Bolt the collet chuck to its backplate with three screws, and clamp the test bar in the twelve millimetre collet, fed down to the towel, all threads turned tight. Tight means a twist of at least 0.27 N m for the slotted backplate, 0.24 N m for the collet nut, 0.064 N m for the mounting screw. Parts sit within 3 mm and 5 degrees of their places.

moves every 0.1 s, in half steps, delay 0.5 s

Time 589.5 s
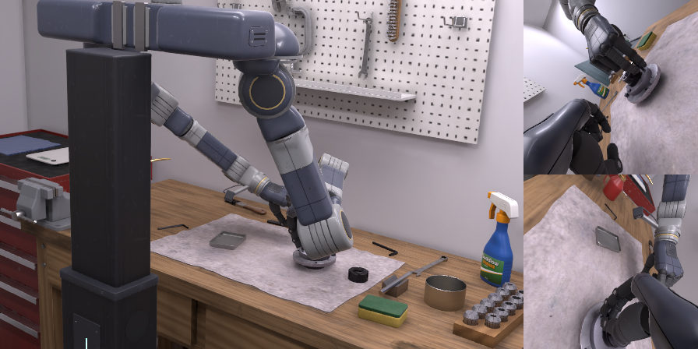C514 R533654659514599503441506580000t515537625i524552625m506553625r490542558l478541552e535612563 L531657699551586499433541562008t517469606i518436607m507456574r490460566l479461559e433576697

hold
R497502499t500506498i499497499m500498499
Rt500502500i500499500m500499500
Rt501499500i500501500m500501500
Rt501498500i500502500m500502500
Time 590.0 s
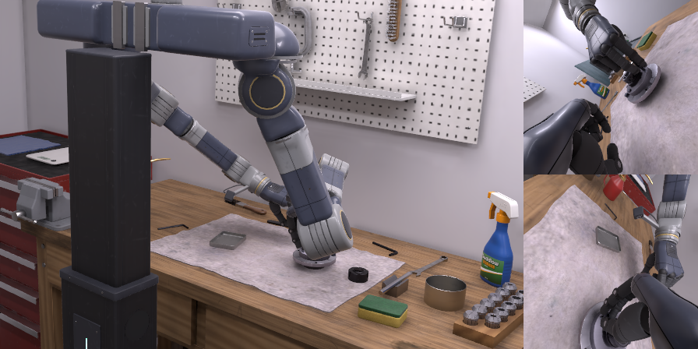C514 R533654659514599503441506580000t515537625i524552625m506553625r490542558l478541552e535612563 L531657699551586499433541562008t517469606i518436607m507456574r490460566l479461559e433576697

Rt501497500i500504500m500504500
Rt500496500i500505500m500505500
R498500496t500494500i500508500m500508500r500498503l500498502
Rt500498500m500506500r500497504l500499504
